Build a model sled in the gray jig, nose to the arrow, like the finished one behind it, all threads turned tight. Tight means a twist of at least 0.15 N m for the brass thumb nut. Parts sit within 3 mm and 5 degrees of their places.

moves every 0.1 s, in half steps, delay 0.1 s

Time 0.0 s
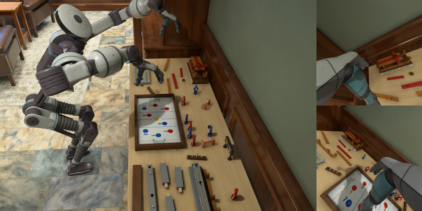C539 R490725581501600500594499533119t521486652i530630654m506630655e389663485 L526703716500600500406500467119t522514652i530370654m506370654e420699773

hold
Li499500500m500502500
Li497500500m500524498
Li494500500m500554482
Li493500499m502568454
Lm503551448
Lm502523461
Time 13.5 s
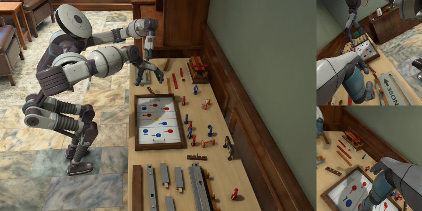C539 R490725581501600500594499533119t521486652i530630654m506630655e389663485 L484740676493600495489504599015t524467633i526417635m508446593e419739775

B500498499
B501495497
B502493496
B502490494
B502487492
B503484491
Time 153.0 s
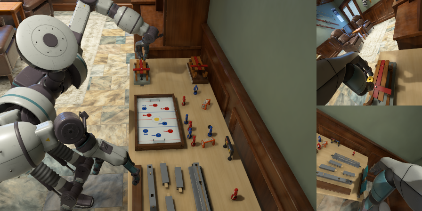C539 R467691386501600500599499483119t521486652i530630654m506630655e337650339 L475736678500600501572500430015t521461653i534423654m509427654e394629659

L489492496e502482490
L493496497500496502500e501490494
hold
hold
hold
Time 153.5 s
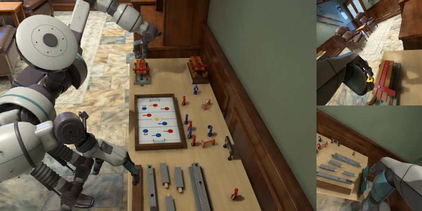C539 R467691386501600500599499483119t521486652i530630654m506630655e337651339 L473734676500600500575500434015t521461653i534423654m509427654e395625656

hold
L500522498
L502544498
L502558498
L502560498
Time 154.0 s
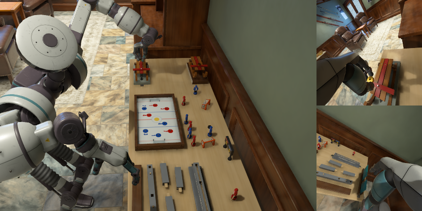C539 R467691385501600500599499483119t521486652i530630654m506630655e337651339 L473740676500600500575500434015t521461653i534423654m509427654e396627658

L500554498
L499546496498500498500
L500526498
L500508500500500500500
hold
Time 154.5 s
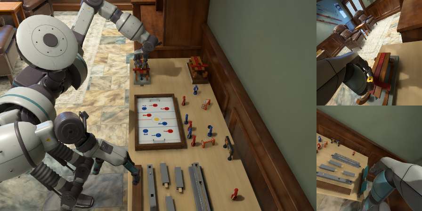C539 R467691386501600500599499483119t521486652i530630654m506630655e337651339 L473752676500600499575500434015t521461653i534423654m509427654e400635661

hold
hold
L500504500
L498508500
L498508500
L500508500
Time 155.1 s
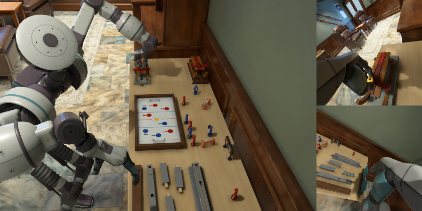C539 R467691386501600500599499483119t521486652i530630654m506630655e337651339 L473753676500600499575500434015t521461653i534423654m509427654e400635661

L500508500
L500508500
hold
L500504500
hold
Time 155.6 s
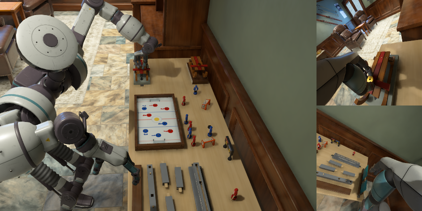C539 R467691386501600500599499483119t521486652i530630654m506630655e337651339 L473755676500600499575500434015t521461653i534423654m509427654e401636662

hold
L500500500
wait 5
L500500500500534500500t502488497i498508498m500504498
L498502500500568500500
L498500500502592498500
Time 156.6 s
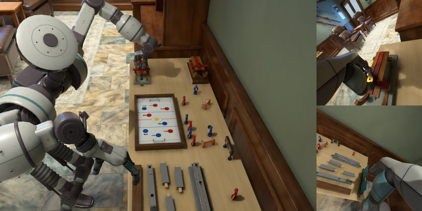C539 R467691386501600500599499483119t521486652i530630654m506630655e337651339 L473755676499600499563500422015t522461653i534423655m509427654e398632660

L498500500500604498500
L496502501500610498500
L498502502500610498500t500489497i499508498m500503499
L498502502500612498500
L498502502498612498500
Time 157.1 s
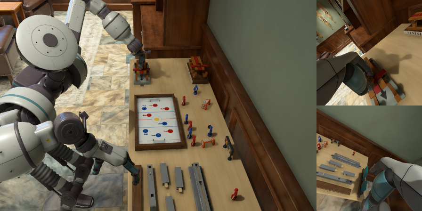C539 R467691386501600500599499483119t521486652i530630654m506630655e337651339 L473755676500600500481500402015t523461653i533423655m509428654e385620655

L498502502498608498500t500490497e455476483
L498502502500606498500
L500502502500606500500
L500502502498606500500
L500502502498608500500
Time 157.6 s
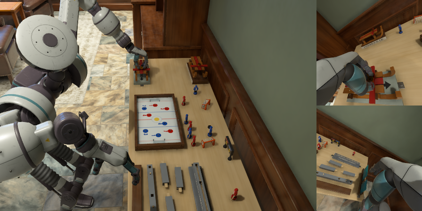C539 R467691386501600500599499483119t521486652i530630654m506630655e337651339 L473755677500600501403500474016t522461653i534423655m509428654e378614650

L502502502498610500500
L503502504496610501500e543544530
L503504504496610503500
L500504502498610502500
L502502500498610502500
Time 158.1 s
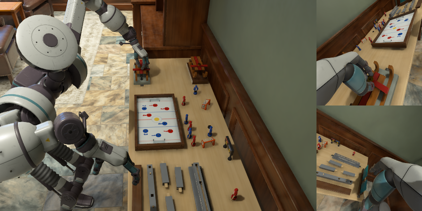C539 R467691386501600500599499483119t521486652i530630654m506630655e337651339 L473755677501600501421500562016t522461653i534423655m509428654e387622656

L502502500498610502500
L502504500500610502500
L502504500500610502500
L502502500500610502500t499491498i499506498m500502499
L502502500501600504500t500496499i500503499m500501500
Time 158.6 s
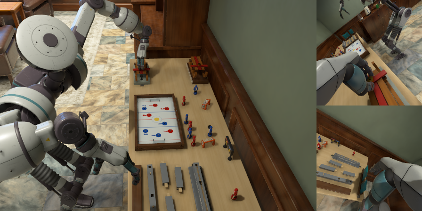C539 R467691386501600500599499483119t521486652i530630654m506630655e337650339 L474755676501600500523500597016t522461653i534423655m509428654e403639662

L502502500501584504500t501500500i500499500m500499500
L502502500502552502500t501500500
L502502500502520500500t500501500i500499500m500499500
L500502500500504500500i500499500m500499500
Lt499503500i500498500m500497500
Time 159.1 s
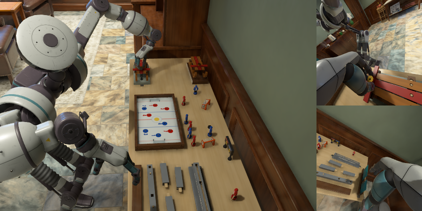C539 R467691386501600500599499483119t521486652i530630654m506630655e337650339 L474755676501600500568500573019t523463653i534421655m509426654e408642662

L500502502t499507500i499493500m500491500
Lt499507500i499494500m500488500
Lt500504500i500496499
Lt500500501m500496500
L498498500500498500500t500498501i500501500m500500501
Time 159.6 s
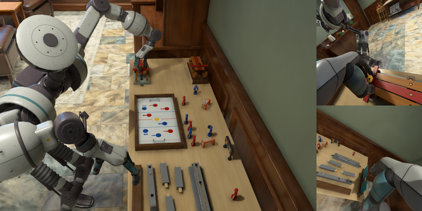C539 R467691386501600500599499483119t521486652i530630654m506630655e337651339 L474755676500600500568500573034t521470653i533415655m509415654e408642662

L496500503500490500500t500499500
L496500503500480500500
L498500500500474500500
L498500500500466500500
L500498500500448500500
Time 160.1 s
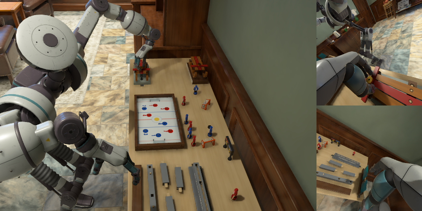C539 R467691386501600500599499483119t521486652i530630654m506630655e337651339 L473755676500600500558500581032t522468653i533416655m509415655e407641662

L500496502500428500500
L498494500500410500500
L498496500500400498500
L498498500500396498500
L498502500500398498500
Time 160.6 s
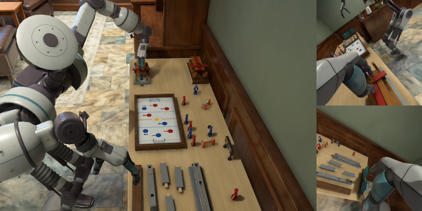C539 R467691386501600500599499483119t521486652i530630654m506630655e337651339 L473755676500600500481500598033t522469653i533416655m509415655e396631660

L498502500500410498500
L498502500500434498500t500498500i500503500m501503500
L498502500500466498500t500495500i500506500m501506500
hold
Lt500496500i500506500m500506500
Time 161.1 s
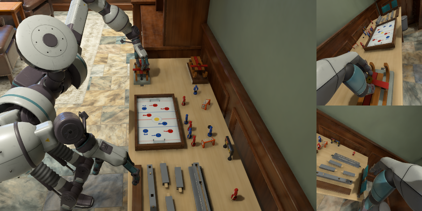C539 R467691385501600500599499483119t521486652i530630654m506630655e337651339 L473755677500600499429500571028t522467653i533419655m509418655e389624657

Lt500496500i500506500m500506500
Lt500496500i500501500m500506500
Lt500499500m500501499
Lt500497499i500503499m499502499
Lt500492498i499506499m499504498
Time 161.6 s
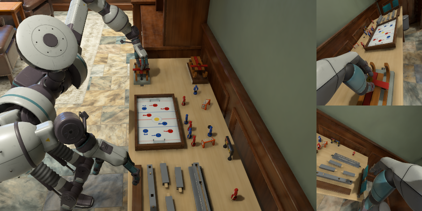C539 R467691386501600500599499483119t521486652i530630654m506630655e337651339 L473755676500600500429500571019t522463654i534423655m510424655e388624657

L500500500i499507498
Lt500492498m500505498
Lt501492498m500505498
Lt501491498
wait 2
L500500500500532500500
L500500500500568500500t501490497i499506498
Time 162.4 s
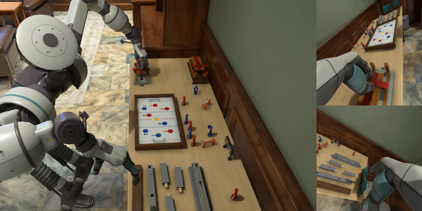C539 R467691386501600500599499483119t521486652i530630654m506630655e337651339 L473755677500600499429500571017t521462653i533425655m509425655e388624657

L502502500500592500500m500505498
L502502500500604502500t501488497i499507498
L500502500500608502500e550558521
L500500500500608502500
L500500500500608502500
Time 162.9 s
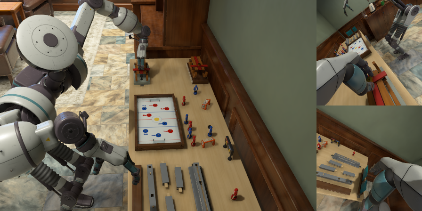C539 R467691386501600500599499483119t521486652i530630654m506630655e337651339 L473755676501600500515500599016t522462653i533425655m509425654e401639663

L500502500500610502500
L500502500502610502500
L500500500502610502500
L500500500502610502500
L500502500502608502500
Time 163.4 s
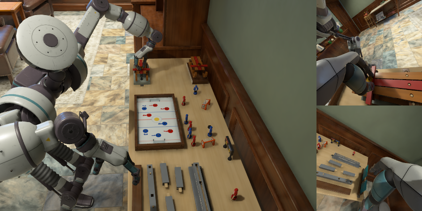C539 R467691386501600500599499483119t521486652i530630654m506630655e337650339 L473755676501600499592499539016t522462653i534425655m509425654e410641662

L498500502502608502500
L498500502502610502500
L500500500500610500500
L500500500500608500500
L500500502502608500500
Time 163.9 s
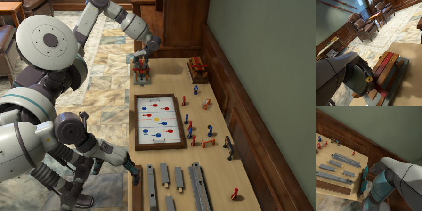C539 R467691385501600500599499483119t521486652i530630654m506630655e337651339 L473755676500600499581499441016t522462653i533425655m509425654e406629657

L500500500502608500500
L500500500500608498500
L500500500500608498500
L498500500500608498500
L498500502500606498500t500491498i499505499m500504499
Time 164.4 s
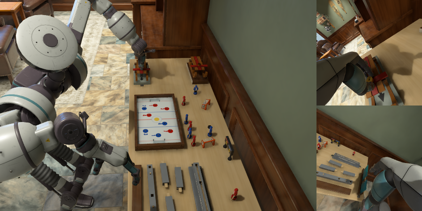C539 R467691385501600500599499483119t521486652i530630654m506630655e337651339 L474755676499600500502500400016t522462653i533425655m509425654e395618652

L498500502500596498500t500497500i500502500m500501500
L498500500500578498500t500501500i500499500m500499500
L498500500498544498500
L498500502498516498500i500499499m500499499
Lt500501500i500499500m500499500
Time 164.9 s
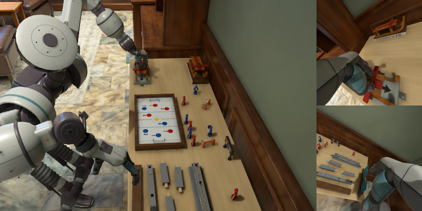C539 R467691386501600500599499483119t521486652i530630654m506630655e337651339 L473755676499600500432499427020t522464653i534423655m509424655e382613649

Lt500503500i500497500m500497500
L500500500t500507499i500492500m500492500
Lt499506500i500493500
Lt499503500
Lt500499500
